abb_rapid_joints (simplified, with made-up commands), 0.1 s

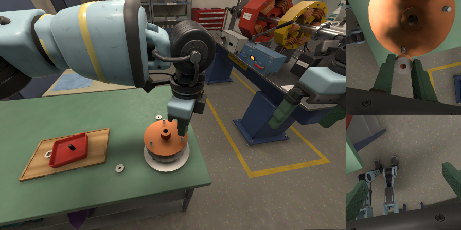R joints 129 64 -74 122 -68 110 -117, 376 -300 232, -1 0 -100, 0 -100 0, 110. L joints 135 8 -94 95 -70 86 155, 422 -39 170, 0 0 -100, 93 -37 0, 25. Torso joints 420. Base. Camera 188 -2 450, 71 -2 -70, -3 -100 0
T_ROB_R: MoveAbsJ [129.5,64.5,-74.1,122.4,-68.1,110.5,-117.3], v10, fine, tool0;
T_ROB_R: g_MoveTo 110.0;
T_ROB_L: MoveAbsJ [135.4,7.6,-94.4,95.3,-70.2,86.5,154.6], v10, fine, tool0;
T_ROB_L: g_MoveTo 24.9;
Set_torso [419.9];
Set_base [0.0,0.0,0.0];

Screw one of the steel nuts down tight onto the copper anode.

T_ROB_L: MoveAbsJ [135.2,7.6,-95.1,95.6,-70.4,85.8,157.7], v30, fine, tool0;
T_ROB_L: g_MoveTo 0.0;
Set_base [-0.1,-0.1,0.0];
